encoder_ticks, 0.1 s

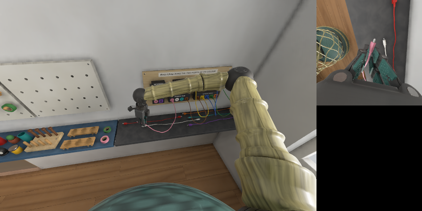R joints 101 28 74 114 -87 -73 20, 631 37 864, 3 6 -100, 90 -44 0, 11. Torso joints 575. Base. Camera 134 -11 1433, 76 -10 -65, -13 -99 0
3198,2370,2891,3346,1061,1218,2277,11,575,0,0,2048

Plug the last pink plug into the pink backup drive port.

3222,2405,2891,3363,1075,1217,2359,0,576,0,0,2048
